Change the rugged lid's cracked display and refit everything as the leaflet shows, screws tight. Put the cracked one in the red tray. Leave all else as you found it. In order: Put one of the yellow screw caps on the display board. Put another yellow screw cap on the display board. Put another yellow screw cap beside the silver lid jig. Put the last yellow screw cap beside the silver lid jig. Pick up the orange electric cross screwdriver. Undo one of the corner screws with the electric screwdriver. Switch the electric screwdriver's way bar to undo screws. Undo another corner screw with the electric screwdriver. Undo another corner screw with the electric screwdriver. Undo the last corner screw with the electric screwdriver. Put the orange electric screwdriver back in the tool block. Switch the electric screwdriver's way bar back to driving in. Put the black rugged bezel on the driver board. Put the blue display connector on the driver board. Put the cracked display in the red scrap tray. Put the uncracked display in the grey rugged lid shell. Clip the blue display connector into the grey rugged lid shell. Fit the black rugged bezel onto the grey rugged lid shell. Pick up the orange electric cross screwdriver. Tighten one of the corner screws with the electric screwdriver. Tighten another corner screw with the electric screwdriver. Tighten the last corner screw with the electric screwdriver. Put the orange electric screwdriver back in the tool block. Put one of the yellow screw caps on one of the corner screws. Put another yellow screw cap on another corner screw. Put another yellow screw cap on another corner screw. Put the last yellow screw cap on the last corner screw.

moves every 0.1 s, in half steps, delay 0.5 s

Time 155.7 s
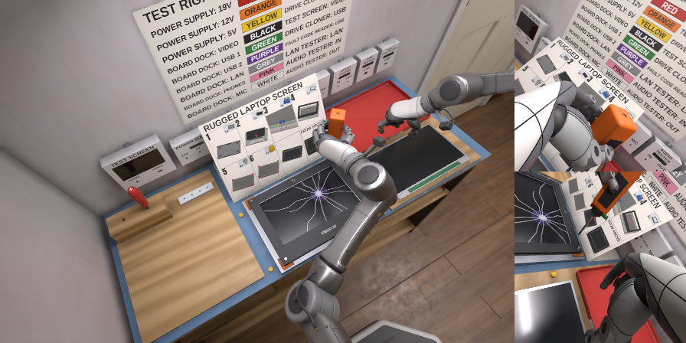C558 R592695401512599506408509539046t512508633i517593634m506547580r489543571e666596342 L536669388523533592597500475035t514476634i525425635m507424636r488423631e508696272

R456484471479520519500 L432480417500480500500t504457483e469514464
R453480469478522521500 L433478419502482501500t504457483e472510466
R453482469480522521500 L447484433500484500500t504457483e477510470
R453482469480522521500 L462488452500488500500t504457483e485504481
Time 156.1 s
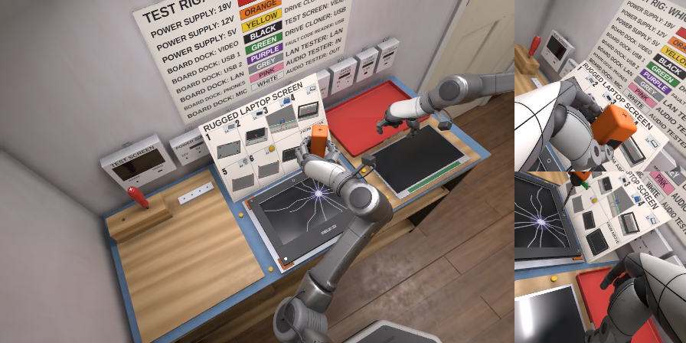C558 R590694400510599503409507542046t512508633i517593634m506547580r489543571e666596342 L523665373513533594599500486035t514476634i525425635m507424636r488423631e503700265

R453484469480522521500 L480492474t504457483e491502491
R454484470478522521500 Lt504457483e495500497
R454484468478520521500 Lt504457483
R454482468480522521500 Lt504457483
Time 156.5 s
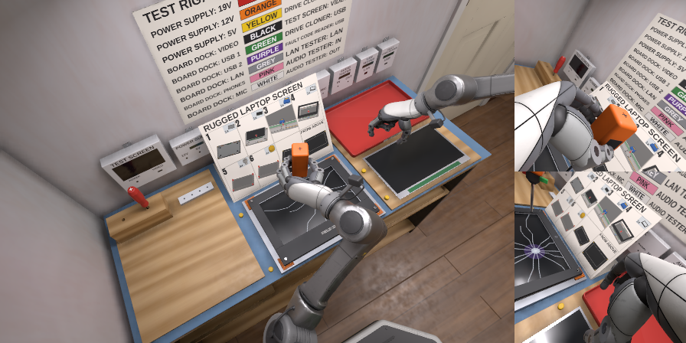C558 R579691393493599487417502556046t512508633i517593634m506547580r489543571e666599343 L507661354500533595600500500035t514476634i525425635m507424636r488423631e495704256

R454484468479522523500 Lt504457483
R454484468479522523500 Lt504457483
R454484468480522521500 Lt504457483
R454484468480522521500 Lt504457483
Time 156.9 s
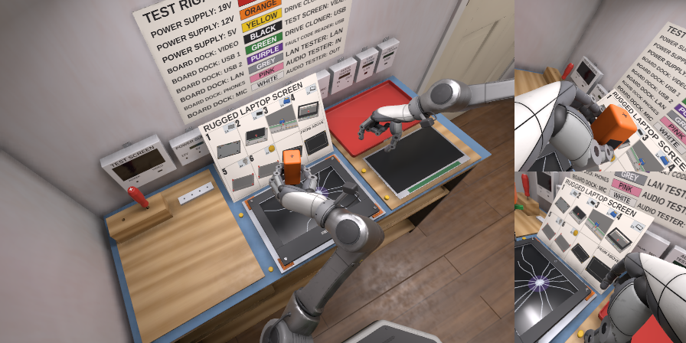C558 R568687387476593474427500568046t512508633i517593634m506547580r489543571e666600344 L505661352498533594600500503035t514476634i525425635m507424636r488423631e494704254

R452486467480522521500 Lt504457483
R452486467478522521500 Lt504457483
R453484465478522522500e505550512 Lt504457483
R453486465479522523500e511572514 Lt504457483
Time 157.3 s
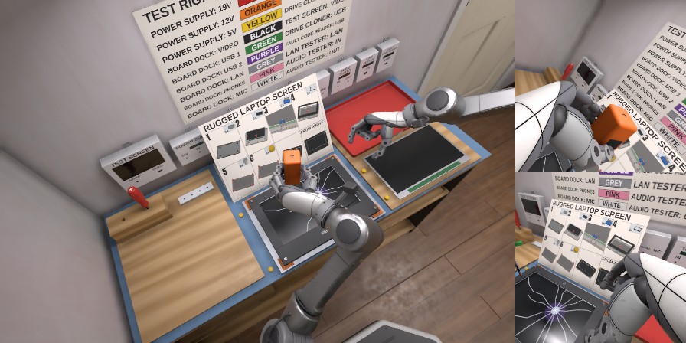C558 R557684380457584466439501579046t512508633i517593634m506547580r489543571e667604345 L505661352497533594600500503035t514476634i525425635m507424636r488423631e494704254

R454490466480522521500e508586515 Lt504457483
R452486467480522521500e502594514 Lt504457483
R453486465480522521500e496602512 Lt504457483
R453486465480522521500e489612508 Lt504457483
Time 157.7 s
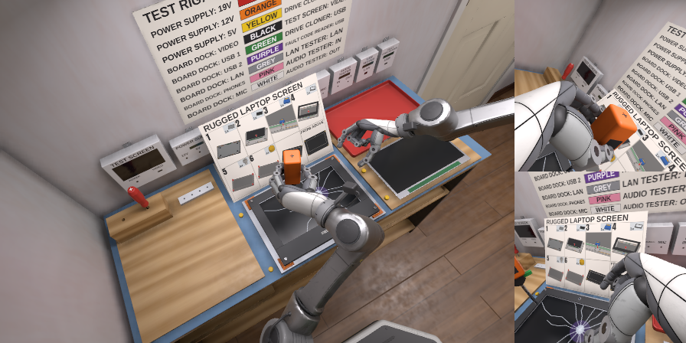C558 R546680373439570462452506587046t512508633i517593634m506547580r489543571e667610347 L505661352497533594600500503035t514476634i525425635m507424636r488423631e494704254

R451486464479522523500e482620504 Lt504457483
R451486464479522523500e471626499 Lt504457483
R451486464480522521500e461624494 Lt504457483
R453488465480522521500e453618487 Lt504457483
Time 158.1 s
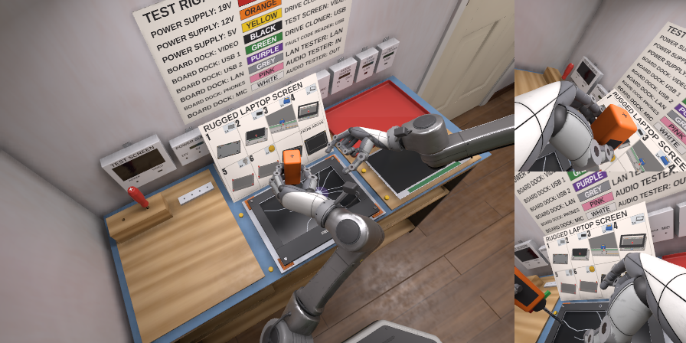C558 R536677367424554463465514593046t512508633i517593634m506547580r489543571e668627349 L505661352497533594600500503035t514476634i525425635m507424636r488423631e494704254

R461490471484518519500e456598485 Lt503457483
R472492479489514512500e464572486 Lt503457483
R487494487496508509500 Lt503457483
R495496493 Lt503457483
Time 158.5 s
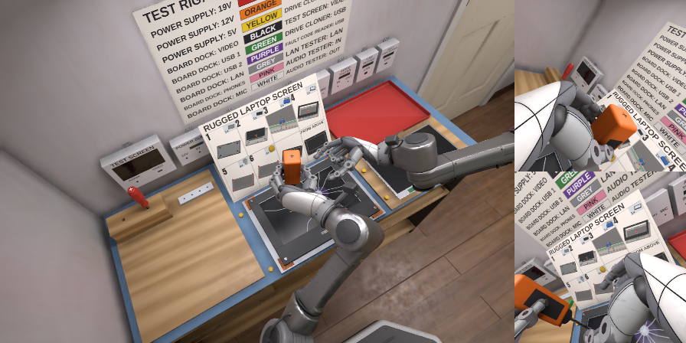C558 R525674360412537469477524594046t512508633i517593634m506547580r489543571e663651349 L505661352497533594600500503035t514476634i525425635m507424636r488423631e494704254

Lt503457483
R499498497500500500500 Lt503457483
Lt503457483
Lt503457483
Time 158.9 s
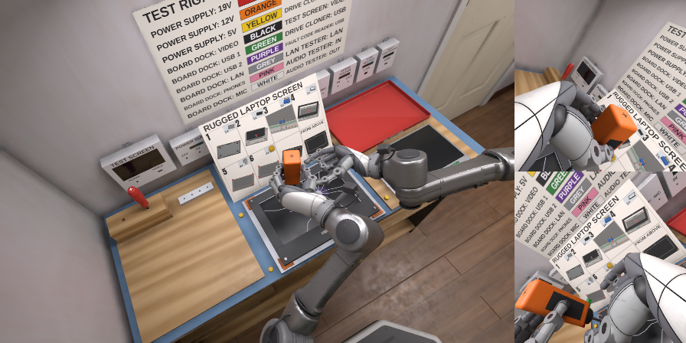C558 R519672356406526476484530594046t512508633i517593634m506547580r489543571e657666347 L504661351497533594600500503035t514476634i525425635m507424636r488423631e494704255

R494500495 Lt503457483
R484504492e478518495 Lt503457483
R471506490e464534491 Lt503457483
R463508488e455544486 Lt503457483
R460508486e453548483 Lt503457483
R460508486e450548479 Lt503457483
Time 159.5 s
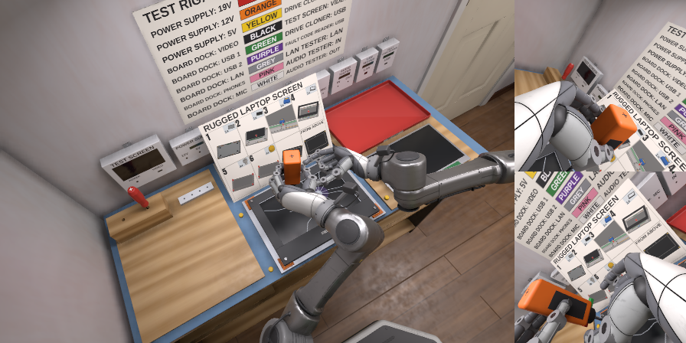C558 R518672356406525476484530594046t512508633i517593634m506547580r489543571e656667347 L504661351497533594600500503035t514476634i525425635m507424636r488423631e494704255

R464506486e454540481 Lt503457483
R471504487e462532483 Lt503457483
R484504492e475522487 Lt503457483
R493500496i500500501e489510495 Lt503457483
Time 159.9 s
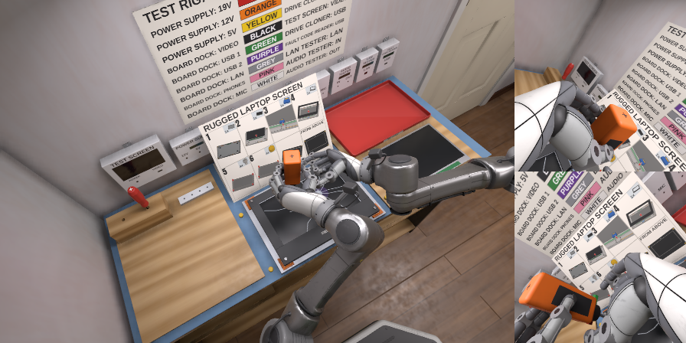C558 R513673355406525476484530594046t512508633i517593634m506547580r489543571e650673345 L504661351497533594600500503035t514476634i525425635m507424636r488423631e494704254

Lt503457483
Lt503457483
Lt503457483
Lt503457483
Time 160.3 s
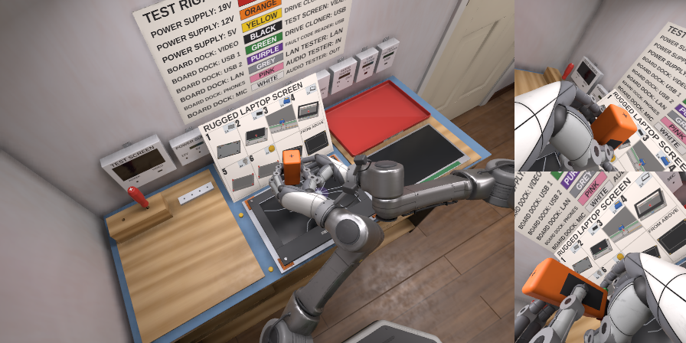C558 R505675352406525475483530594046t512508633i517593634m506547580r489543571e640682341 L504661351497533594600500503035t514476634i525425635m507424636r488423631e494704254

Lt503457483
R503498499 Lt503457483
Lt502457483
R504498497 Lt502457483
Lt502457483
Lt502457483
R501498498t501502498i500498498 Lt502457483
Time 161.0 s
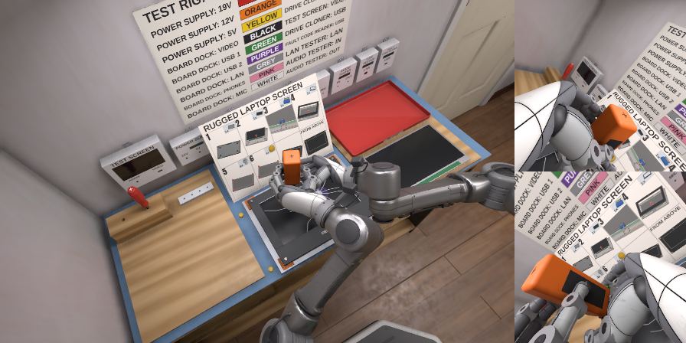C558 R504676353406525476484530594046t512508633i517593635m506547580r489543571e640682341 L504661351497533594600500503035t514476634i525425635m507424636r488423631e494704254

Rt501505495i499496495 Lt502457483
Ri499496495 Lt502457483
Rt501504495i500499498 Lt502457483
Rt501504495i500502502 Lt502457483
Rt501504495 Lt502457483
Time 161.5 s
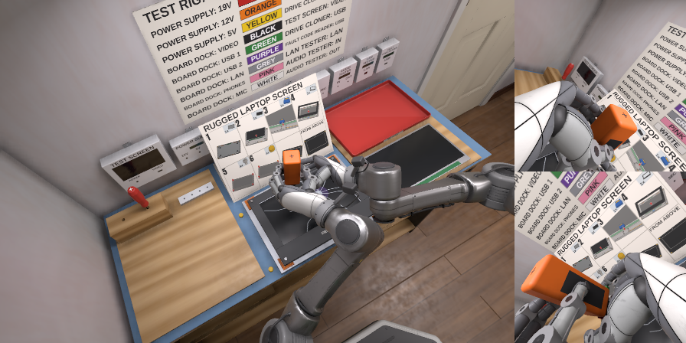C558 R505676353406525476484530594045t512509632i517592634m506547580r489543571e640682341 L504661351497533594600500503035t514476634i525425635m507424636r488423631e494704254

Rt501503496 Lt502457483
Rt500502498 Lt502457483
Rt500502500 Lt502457483
Rt500501500 Lt502457483
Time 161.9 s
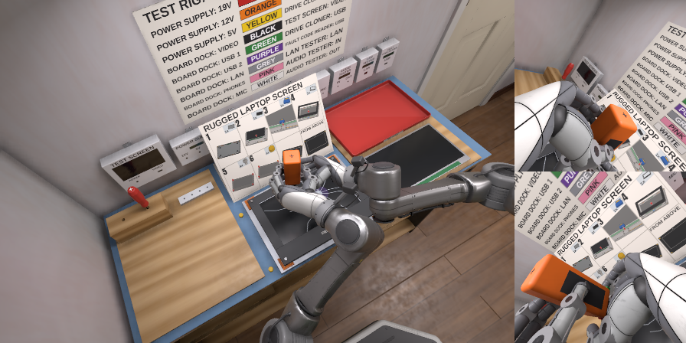C558 R504676353406525476484530594037t514515626i516591631m506547580r489543571e640682341 L504661351498533594600500503035t514476634i525425635m507424636r488423631e494704254

Lt502457483
Lt502457483
Lt502457483
Lt502457483
Rt499499504i501496500m500500499 Lt502457483
Rt499496504i500499500m501500500 Lt502457483
Rt500500499i500497496 Lt502457483
Ri500501500 Lt502457483i498524492
Rm499500500 Lt502457483
Rt500501499 Lt501457483
Lt501457483i497524492r501507498
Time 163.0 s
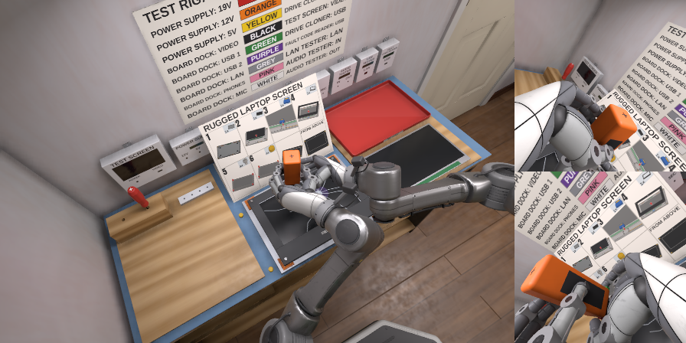C558 R505676353406525476484530594034t514518624i516590632m506547580r489543571e640682341 L504661351497533594600500503035t514476634i525425635m507424636r488423631e494704254

Lt501457483
Rt499500504i500494500m500500499 Lt501457483
Rt500505503i501488499m501500497r500500497 Lt501457483r500506499
Rt500510501i501484498m501500496 Lt501457483
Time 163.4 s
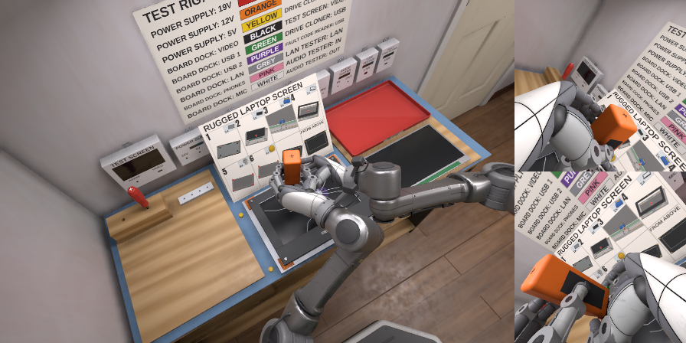C558 R505676353406525476484530594034t514519622i516592632m507547580r489543571e640682341 L504661351498533594600500503035t514476634i526425635m507424636r488423631e494704254

Rt500509499r500500497 Lt501457483
Rt500508499m500500497r500500497 Lt501457483
Rt499506499i500495499m500500497r500500497 Lt501457483r500507498
Rt499505499m500500497r500500497 Lt501457483
Rt499505499i501495499m500500497r500501497 Lt501457483
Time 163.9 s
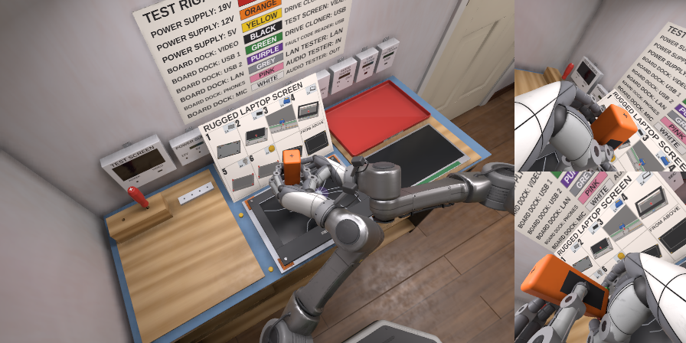C558 R505676353406525476484530594029t515521625i517586632m507547578r489543569e640682341 L504661351498533594600500503035t514476634i526425635m507424635r489423631e494704254

Rt499505499m500500497r500501497 Lt501457483
Rt499505499m500500497r500501497 Lt501457483
Rt499505499m500500497r500501498 Lt501457483
Rt499503499i500497499m500500499 Lt501457483
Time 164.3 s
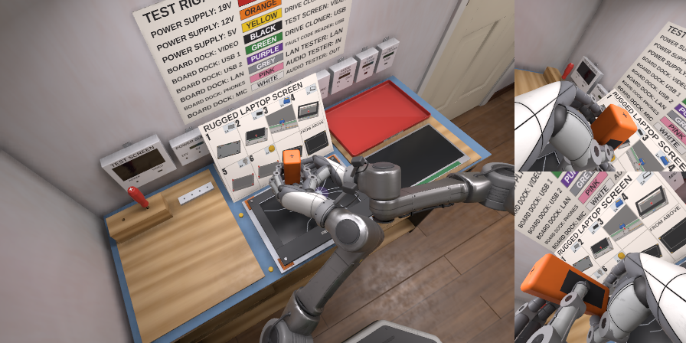C558 R504676353406525476484530594023t515525625i517580632m507547574r489543566e640682341 L504661351498533594600499503035t514476634i526425635m507424636r489423631e494704255

Rt500501500i500499500m500500501r500500501 Lt501457483
Rt500500501i500500501m500500502 Lt501457483
Rt500499501i500501501r500499501 Lt502457483
Ri500501502 Lt502457483
Rt500500501i500501502 Lt501457483
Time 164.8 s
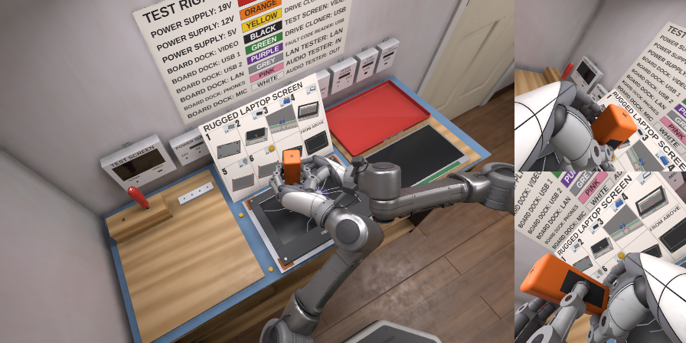C558 R504676353406525476484530594022t515525625i517580632m507547569r489545561e640682341 L504661352498533594600499503035t514476634i526425635m507424636r489423631e494704254

Rt499497505i500503503 Lt501457483
Ri500502502 Lt501457483
Ri500500501r500500501 Lt502457483
Rt499494502i500503499m500500504r500499504 Lt502457483r500506499
R505496498t498490502i499506499m500500507r500499506 Lt502457483
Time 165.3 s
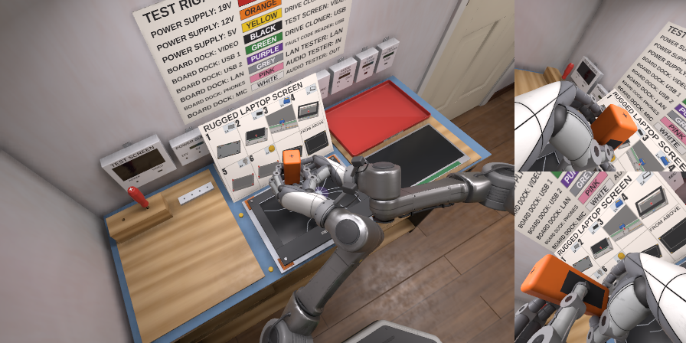C558 R505676353406525476484530594025t515523626i517582634m507547571r489544563e640682341 L504661351498533594600500503035t514476634i526425635m507424636r489423631e494704254

R515494501t498490502i499507499m500500507r500500506 Lt502457483
R531490505i499505500r500500504 Lt501457483r500507498
R553484511i500503500m500500502 Lt501457483
R563482514t500499500r500500501e561480508 Lt501457483
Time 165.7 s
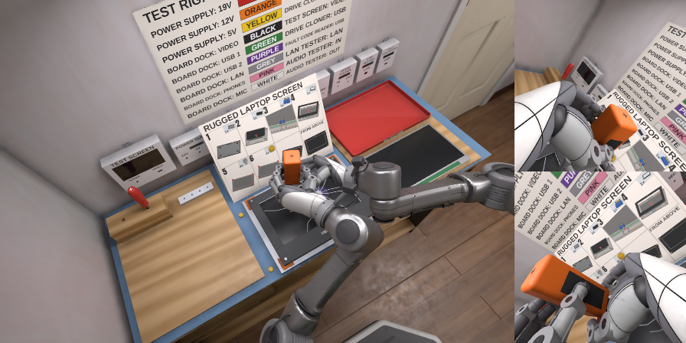C558 R505676353406525476484530594029t514520631i517584636m507547571r489544563e640682341 L504661351497533594600500503035t514476634i526425635m507424636r489423631e494704254

R553484511t500499500r500500501e552478508 Lt502457483
R535490506i500501500 Lt502457483r500506499
Rm500500501 Lt502457483
R503498499 Lt502457483
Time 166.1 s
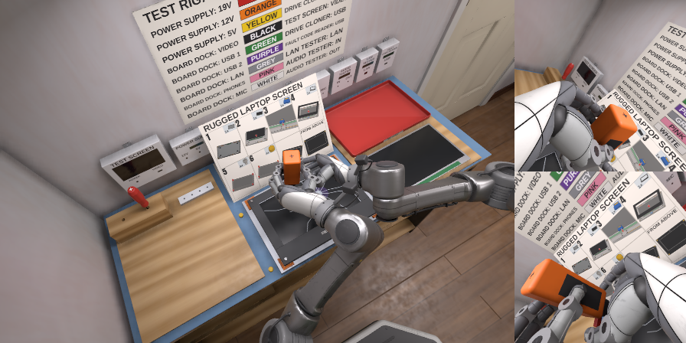C558 R509674354406525476484530594044t512510633i516592635m507547579r489543570e646681341 L504661351498533594600500503035t514476634i526425635m507424636r489423631e494704254

Lt501457483
Lt501457483
R503496499t501502498i500498498 L496496496t501457483
R505498498504496496500t501505494i500495494 L481496493500498500500t501457483
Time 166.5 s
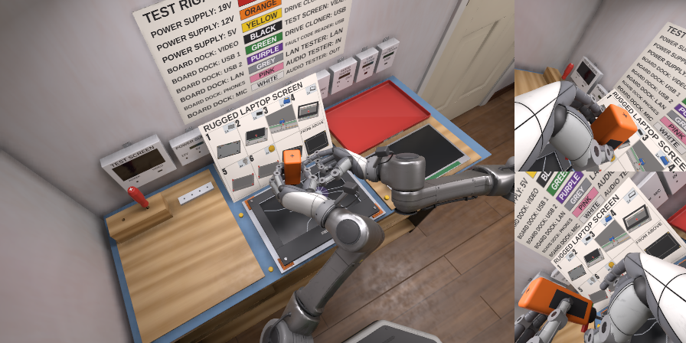C558 R519672356406525476484530594045t512509633i516593635m507547580r489543571e654678342 L505661351497533594600500503035t514476634i526425635m507424636r489423631e494704254

R509498500508492488500t502508491i500492491 L459496488500496500500t501457483r500507498
R515498501513488482500t502509491i500491491 L429496482500492500500t501457483e465496471
R523500503518484478500t502509495i500491495 L406494477502490501500t501457483e453492460
R525500504522482475500t501508498i500496498 L395494476502490501500t501457483r500506499e451492455
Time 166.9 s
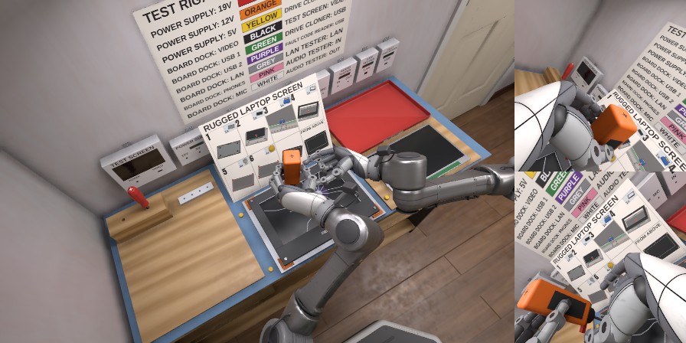C558 R519672356406525476484530594044t512509633i516593634m507547580r489543571e654678342 L504661351497533594600500503035t514476634i526425635m507424636r489423631e494704254

R525500504522482475500i501497500 L394492476500490500500t501457483e455492457
R525500504522482475500t499499502i500499500 L392492475500490500500t501457483e456490458
R525500504520482474500t499496503i501495499m500500499r500500499 L392492475500488500500t501457483e458488459
R526498502521482472500t499495500i500498500m499500500r500500501 L394492476502488501500t501457483e462486461
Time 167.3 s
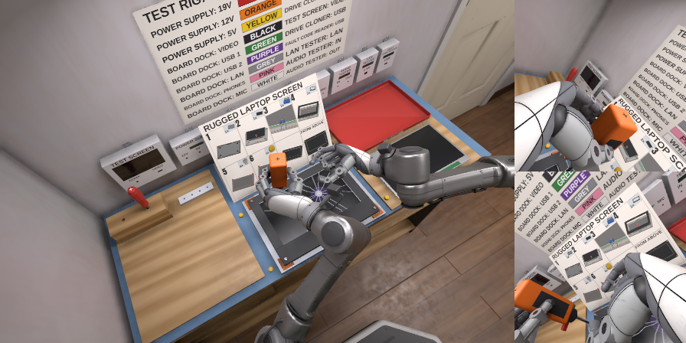C558 R522673357412538471479524595027t515520623i516581624m507547580r489543571e658668346 L490661349493533594600500508035t514476634i526425635m507424635r489423631e487703249

R526498502522480473500t500500498i500498500 L395494474502488501500t501457483r500507498e465486462
R526500502522480473500r500500501 L395494474500490500500t501457483e466484465
R525502504520482474500t501503499 L394492476500490500500t501457483e469482469
R525502504520482474500t501505500 L394492476500488500500t501457483e471480472
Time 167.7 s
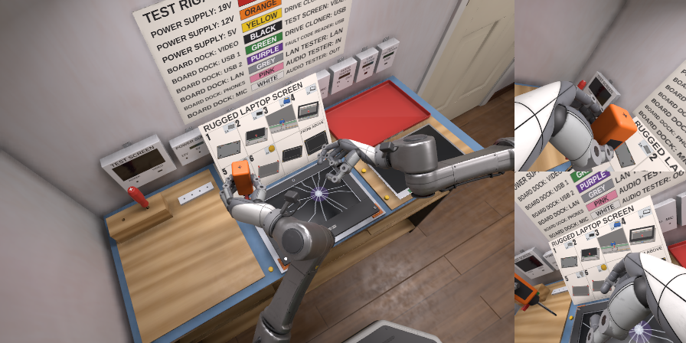C558 R528674358425557468470514594024t515522624i517577624m507547580r489543571e662653349 L467660344486533593599500515035t514476634i526425635m507424636r489423631e478701239

R526502502522482473500t500505499i500495499m501500499r500500499 L394494476500488500500t501457483r500506499e472480475
R524502501522480473500t500501500i500499500m501500500 L394494476502488501500t501457483e475478478
R524502501520480474500t500501500i500501500 L395494476502488501500t501457483e478478482
R523504503519480476500 L395492476500488500500t501457483e478474487
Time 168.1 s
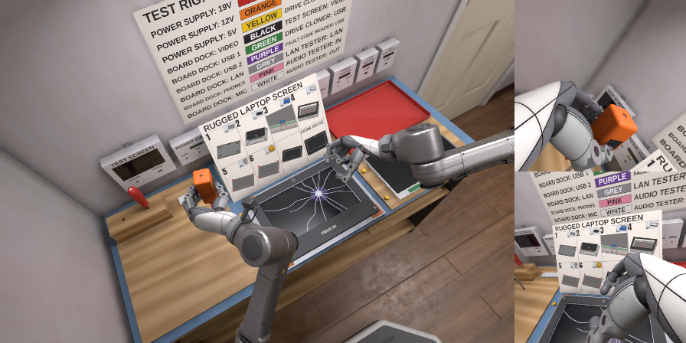C558 R533676359442575469459506591023t515522622i517576624m506547580r489543572e663639351 L443659340480533592598500521035t514476634i526425635m507424635r489423631e470698231

R523506503519478476500 L395492476500490500500t501457483e479474492
R521508504518476478500 L395490476500490500500t501457483e481474497
R519508503518474478500 L396494484500488500500t501457483r500507498e483472507
R519510503517472479500 L396498497501486503500t501457483e487468525
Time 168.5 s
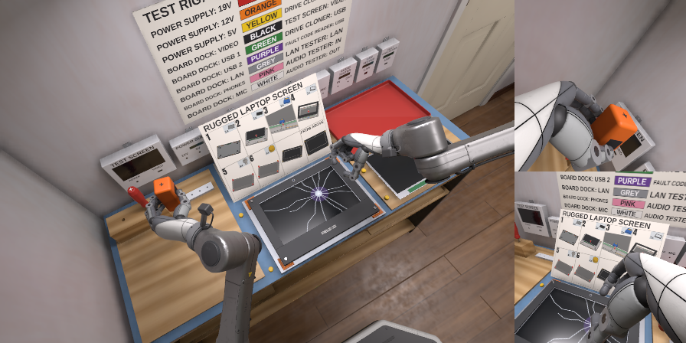C558 R539677360461589475447501585019t516525622i517574623m507547580r489543571e663629351 L420658335473533590596500529035t514476634i526425635m507424636r489423631e465693226

R518512505514472480500 L400502517501488503500t501457483e493464546
R518514505514472480500 L410508537500488500500t501457483r500506499e502460568
R518516505512470481500 L421512550500488500500t501457483e509456585
R517516506511468483500 L432516555500488500500t501457483e516452589
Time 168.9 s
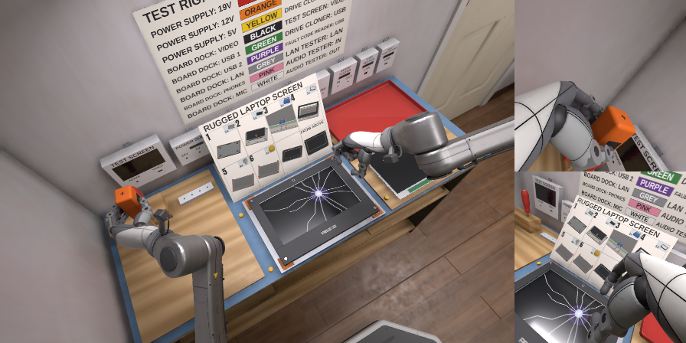C558 R544680361480596483433500574019t516526622i517575623m507547580r489543571e661622350 L397658331466533588593499536035t514476634i526425635m507424636r489423631e460687224

R515518505508468484500 L448520545499490502500t501457483e519458583
R513518505508468484500 L474524525t501457483r500507498e516480553
R511518505507466486500 L496524507t501457483
R511520505505466485500 L504514500t501457483
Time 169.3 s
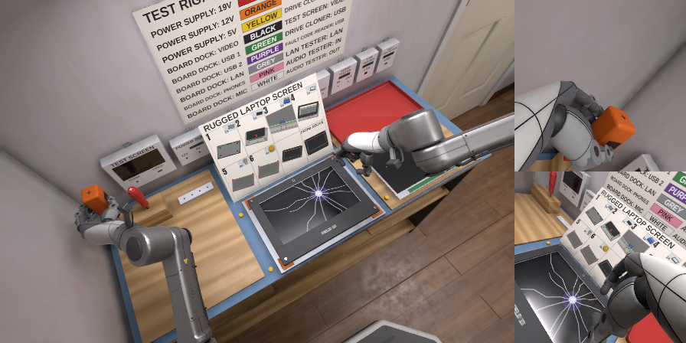C558 R548683363497600491419503559019t516526622i517575623m507547580r489543571e659618350 L376660337459533585590499543035t514476634i526425635m507424636r489423631e460679236

R509520504505466487500 Lt501457483
R508520506502466487500 Lt501457483
R507522508500464487500 Lt501457483
R505522507500464487500e467504503 Lt501457483
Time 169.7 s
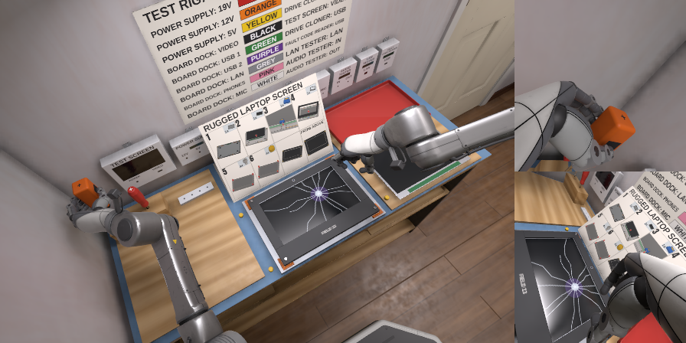C558 R550688365510599497408511537019t516526622i517575623m507547580r489543571e656616350 L367666344455533583588500547035t514476634i526425635m507424635r489423631e462675245

R506524505499464488500e467506503 Lt501457483
R506522505499464488500 Lt501457483
R506524505499464488500 Lt501457483
R505524507499466488500 Lt501457483
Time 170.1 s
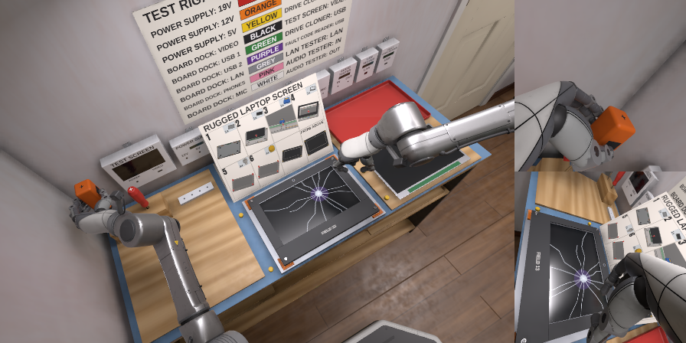C558 R552693367520598503403520513019t516526622i517575623m507547580r489543571e652616351 L367667344455533583588500547035t514476634i526425635m507424635r489423631e462675246

R505524507497466487500 Lt501457483
R505522507497466487500 Lt501457483
R506520505498468490500 Lt501457483
R505514503499476493500 Lt501457483r500506499
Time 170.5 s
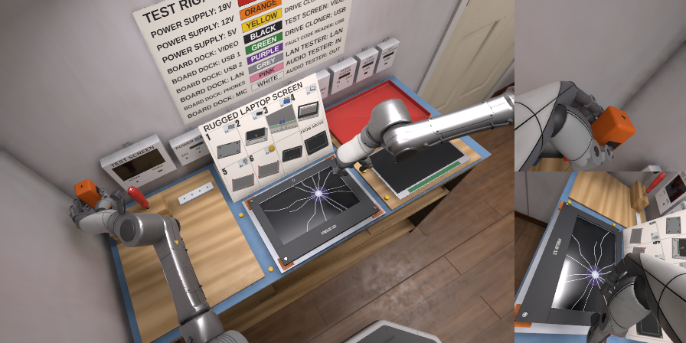C558 R553697368526596508404527490019t516526622i517575623m507547580r489543571e648617351 L367667344455533583588500547035t514476634i526425635m507424635r489423631e462675246

R505508503500486496500 Lt501457483
R504502500501494498500 Lt501457483
R503500499501498498500 Lt501457483
R503498499 Lt501457483r500507498
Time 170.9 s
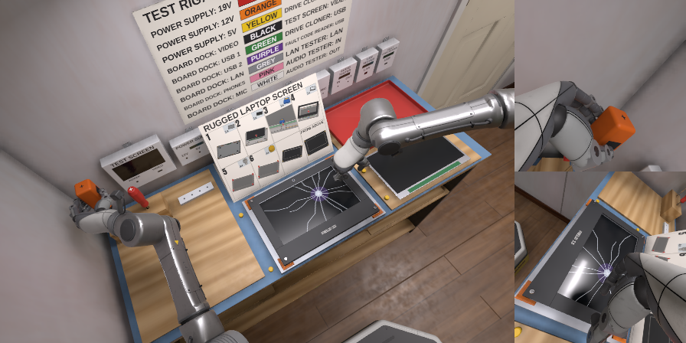C558 R554703370532594514414535464019t516526622i517575623m507547580r489543571e640622352 L367667344455533583588500547035t514476634i526425635m507424635r489423631e462675246

Lt501457483
Lt501457483
Lt501457483
R505498498 L508492497t501457483
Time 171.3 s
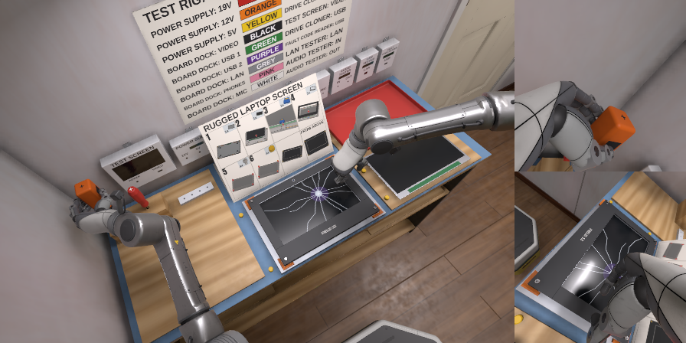C558 R554705371534593517417537458019t516526622i517575623m507547580r489543571e638624352 L367667344455533583588500547035t514476634i526425635m507424636r489423631e462675246

L510492498t501457483
R504498500 Lt501457483
R504498500 Lt501457483
L505494498t501457483
L505494498t501457483
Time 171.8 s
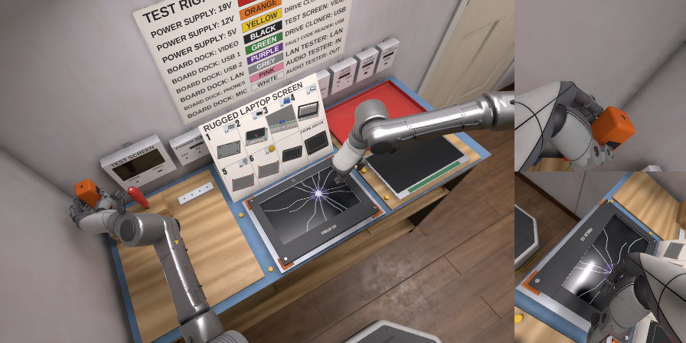C558 R554705371534593517418538458019t516526622i517575623m507547580r489543571e638624352 L368667344455533583588500547035t514476634i526425635m507424635r489423631e462675245

L504494497502500501500t501457483
Lt501457483
L502496496504500500500t501457483r500506499
L499500497504498500500t501457483
L499506497504498502500t501457483
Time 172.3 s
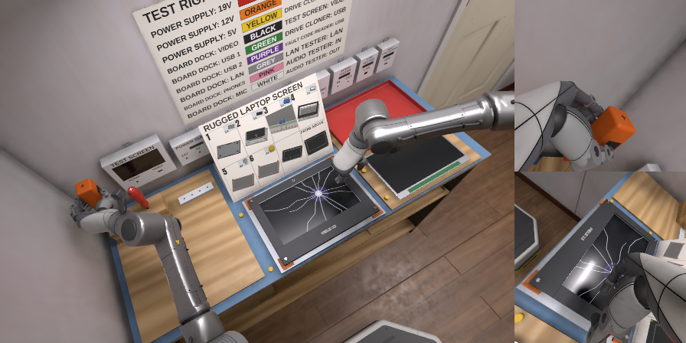C558 R554705371534593517417538458019t516526622i517575623m507547580r489543571e638624352 L368667344455533583588500547035t514476634i526425635m507424635r489423631e462675245

L504510497t501457483r500507498
L504512496t501457483
L504506497t501457483
Lt501457483
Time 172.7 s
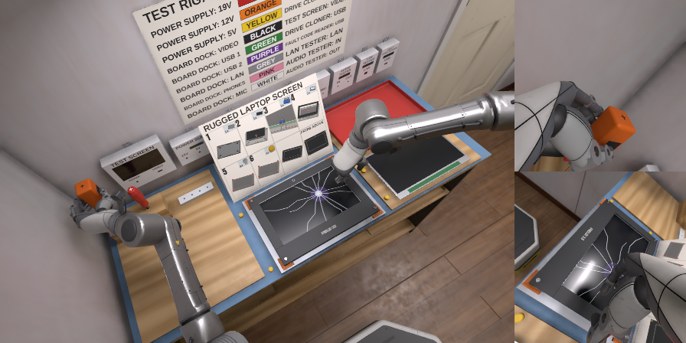C558 R555705371534593517417538458019t516526622i517575623m507547580r489543571e638624352 L368667344455531584588499548035t514476634i526425635m507424636r489423631e463675246

Lt501457483r500506499
Lt501457483
L505496498t501457483
L505508498t501457483
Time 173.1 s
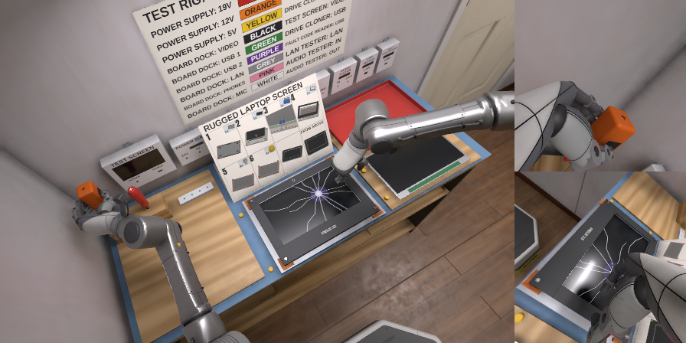C558 R554705371534593517417538458019t516526622i517575623m507547580r489543571e638624352 L367670344454530584588499548035t514476634i526425635m507424635r489423631e463677245

L504526497t501457483
L504544497t501457483
L504552497t501457483r500507498
L504544497t501457483
L505528498t501457483
L506510496t501457483m500513496r500506499
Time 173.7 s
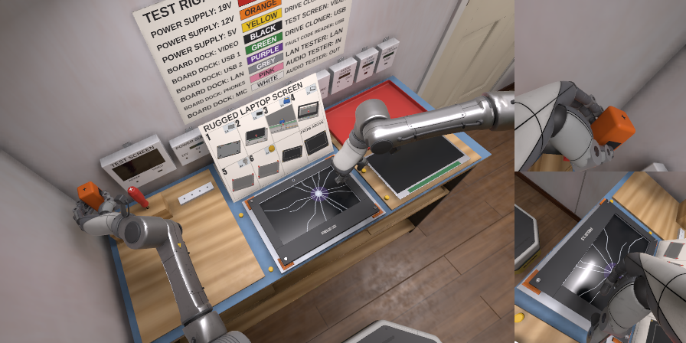C558 R555705371534593517417538458019t516526622i517575623m507547580r489543571e638624352 L367672344454530584588499548035t514476634i526425635m507424635r488423631e464678246

Lt501457483
Lt501457483
Lt501457483
L503498499t500467489i497519495m500510497r500505499
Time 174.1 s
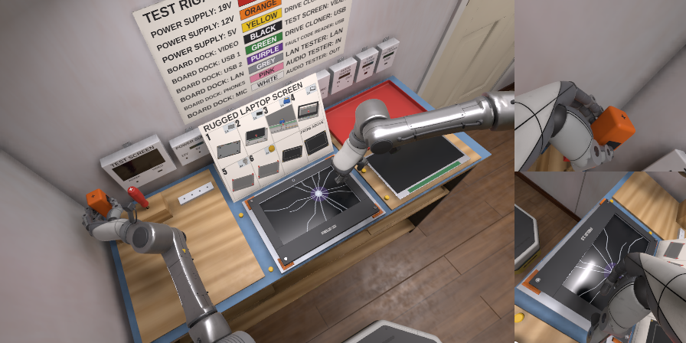C558 R554705371534593517417538458019t516526622i517575623m507547580r489543571e638624352 L367682344455530584588499548035t514476634i526425635m507424635r488423631e466681246

Lt499488498i499506499m500504499r500502500
Lt500501500i501500500m500499500r500499500
Li500499500
Li500499500m500499500r500499500
Lt500500499i500499500m500499500r500499500
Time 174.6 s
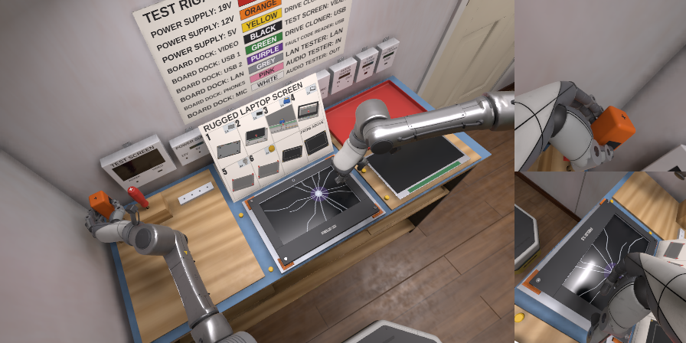C558 R555705371534593517417538458019t516526622i517575623m507547580r489543571e638624352 L367683344455530584588499548035t514476634i526425635m507424636r488423631e466681246

Lt500502500i500497500m500497500r500497500
Lt499506500i500494500m500494500r500494500
Lt499507500i499492499m499492499r500491500
Lt499508500i499491499m499491499r500490500
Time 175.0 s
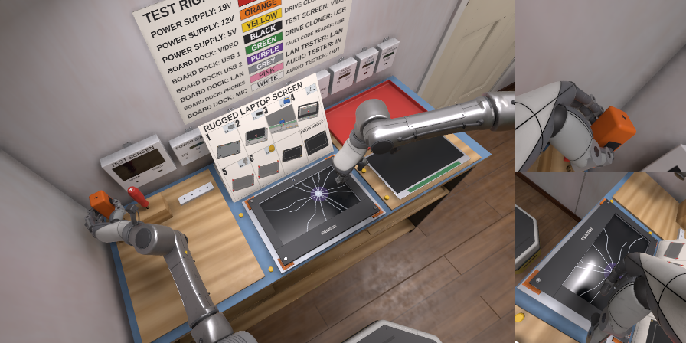C558 R555705371534593517417538458019t516526622i517575623m507547580r489543571e638624352 L367683344454530584588499548040t514479634i526422636m508422636r488422632e466681246

Lt499508500i499490500m499490500r500489500
Lt499506500
Lr500497500
hold
L504494496
